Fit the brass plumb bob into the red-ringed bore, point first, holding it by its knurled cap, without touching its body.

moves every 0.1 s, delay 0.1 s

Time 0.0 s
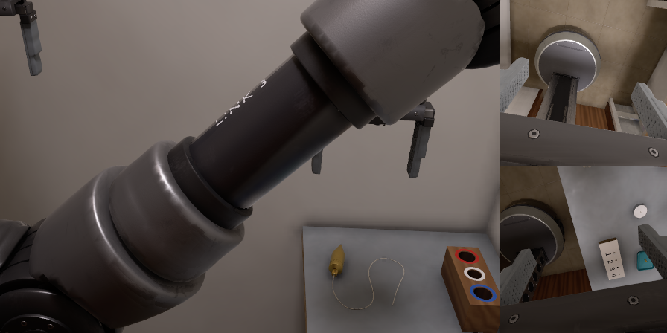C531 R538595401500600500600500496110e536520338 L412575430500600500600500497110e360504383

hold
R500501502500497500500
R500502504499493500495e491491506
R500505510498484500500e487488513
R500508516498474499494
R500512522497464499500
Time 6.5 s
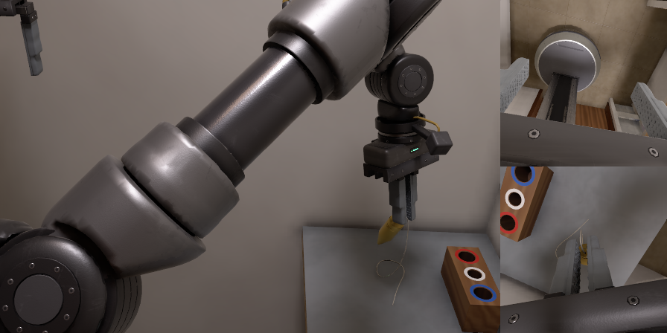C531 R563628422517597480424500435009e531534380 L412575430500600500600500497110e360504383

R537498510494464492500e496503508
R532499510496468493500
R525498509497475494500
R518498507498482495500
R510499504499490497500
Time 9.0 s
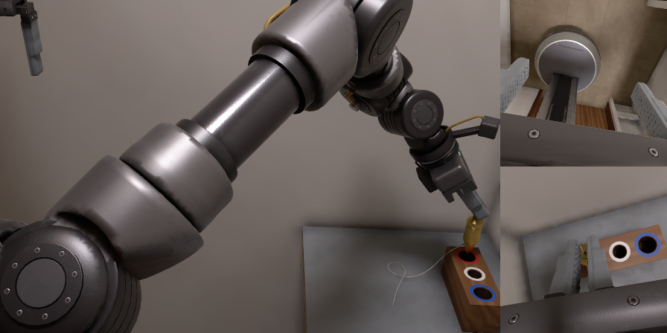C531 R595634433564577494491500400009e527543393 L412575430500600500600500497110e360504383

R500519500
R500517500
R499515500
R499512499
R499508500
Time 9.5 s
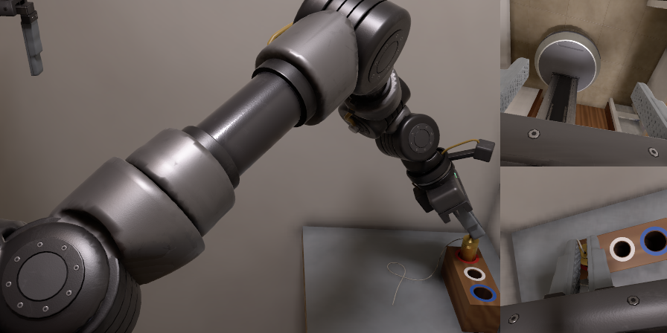C531 R596643433564577494491499400009e528549395 L412575430500600500600500497110e360504383

R499505500
R499504500
hold
hold
hold
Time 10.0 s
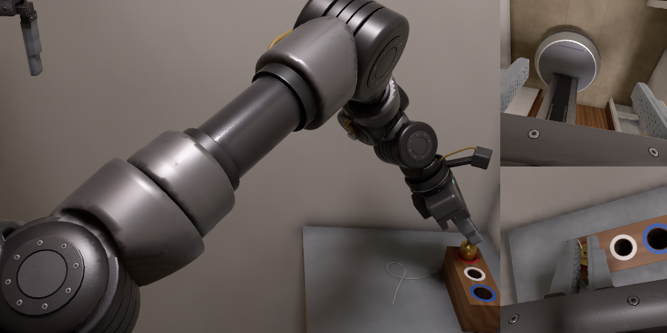C531 R596645433564576494491500400009e528551396 L412575430500600500600500497110e360504383

hold
R499501500500500500537
hold
hold
hold
hold
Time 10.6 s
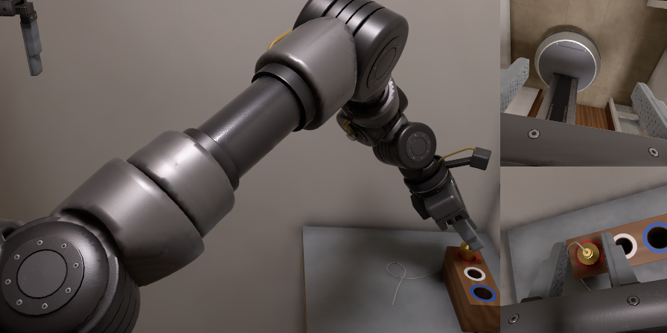C531 R595646433564576494491500400046e528551396 L412575430500600500600500497110e360504383

hold
R500498499500500500524
R500493500
R497487500e502493495
R483480502e502486491
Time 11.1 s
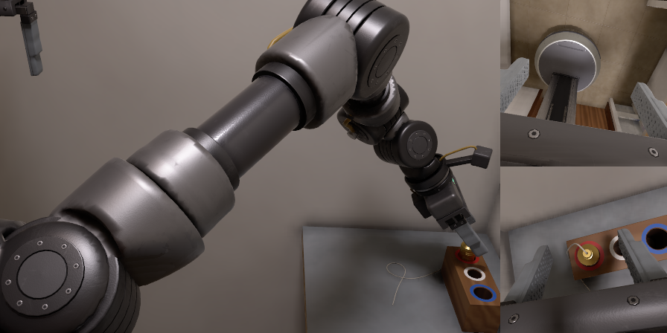C531 R595643433564576494491500400070e528550396 L412575430500600500600500497110e360504383

R468475502e500481489
R461469504e498478489
R463468503e499482489
R471472503e497484492
R480481502e495489497
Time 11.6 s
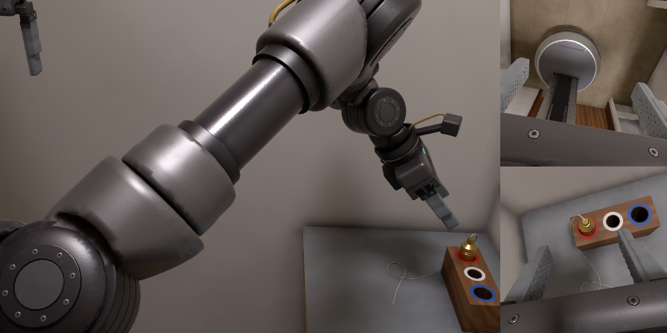C531 R581631434564576495492500400070e528542391 L412575430500600500600500497110e360504383

R489490501
hold
hold
hold
hold
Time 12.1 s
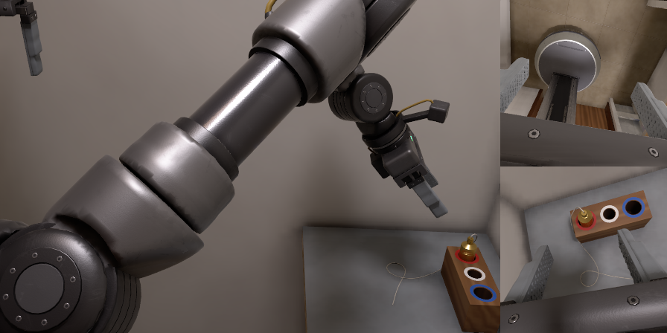C531 R577628435564576494491500400070e527539390 L412575430500600500600500497110e360504383

hold
hold
hold
hold
hold
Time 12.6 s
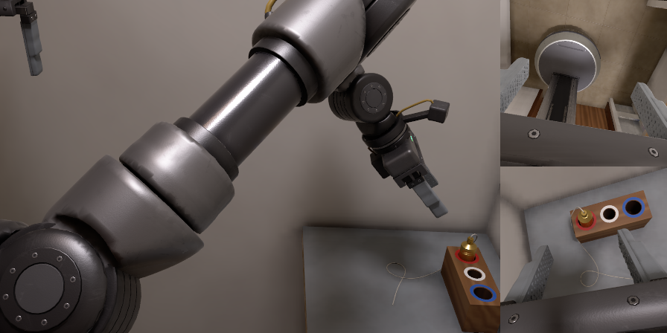C531 R577628435564576494491500400070e527539390 L412575430500600500600500497110e360504383

done
